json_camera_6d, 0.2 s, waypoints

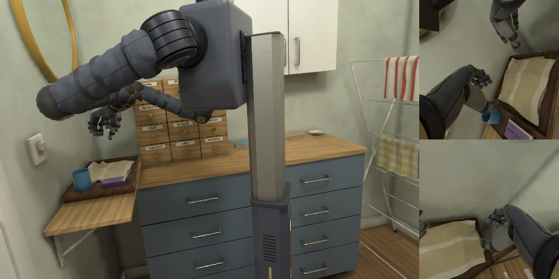R -453 -56 1210, -18 97 18, -86 -24 45, 42, tips 15 18 124, 21 75 125, 4 76 125, -13 75 121, -28 77 109. L -424 -20 1059, -16 96 23, 86 25 -45, 42, tips 15 -18 124, 21 -75 126, 4 -75 125, -12 -76 121, -27 -78 110. Base. Camera 419, -9 -96 -25
{"right": {"position": [-0.453, -0.056, 1.210], "rotation": [-0.484, 0.073, -0.872, -0.856, -0.245, 0.455], "gripper": 0.042, "thumb": [0.015, 0.018, 0.124], "index": [0.021, 0.075, 0.125], "middle": [0.004, 0.076, 0.125], "ring": [-0.013, 0.075, 0.121], "little": [-0.028, 0.077, 0.109]}, "left": {"position": [-0.424, -0.020, 1.059], "rotation": [0.492, -0.121, 0.862, 0.856, 0.247, -0.453], "gripper": 0.042, "thumb": [0.015, -0.018, 0.124], "index": [0.021, -0.075, 0.126], "middle": [0.004, -0.075, 0.125], "ring": [-0.012, -0.076, 0.121], "little": [-0.027, -0.078, 0.110]}, "base": [0.000, 0.000, 0.000]}

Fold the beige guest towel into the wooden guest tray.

{"right": {"position": [-0.439, -0.080, 1.204], "rotation": [-0.491, 0.102, -0.865, -0.862, -0.206, 0.464], "gripper": 0.042, "thumb": [0.015, 0.019, 0.124], "index": [0.021, 0.075, 0.126], "middle": [0.004, 0.076, 0.125], "ring": [-0.013, 0.075, 0.121], "little": [-0.028, 0.078, 0.109]}, "left": {"position": [-0.408, -0.043, 1.053], "rotation": [0.496, -0.151, 0.855, 0.862, 0.208, -0.463], "gripper": 0.042, "thumb": [0.015, -0.018, 0.124], "index": [0.021, -0.076, 0.126], "middle": [0.004, -0.075, 0.125], "ring": [-0.012, -0.076, 0.121], "little": [-0.027, -0.078, 0.110]}, "base": [0.000, 0.000, 0.000]}
